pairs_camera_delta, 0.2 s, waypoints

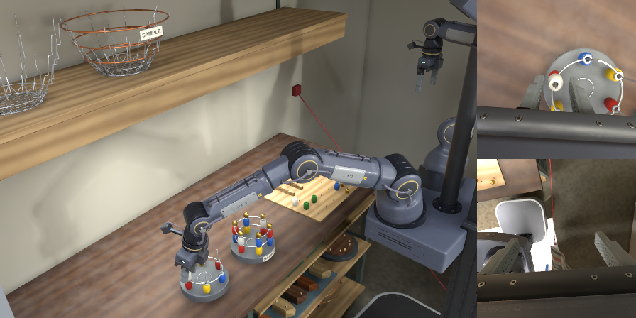R 747 -294 1731, 5 87 48, 73 -36 58, 110. L -147 337 1278, -17 81 56, 43 -45 78, 36. Base. Camera 993, -4 -87 -48

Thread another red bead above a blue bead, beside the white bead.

R: position x=+0 y=+0 z=+0 | L: position x=-1 y=-18 z=-9
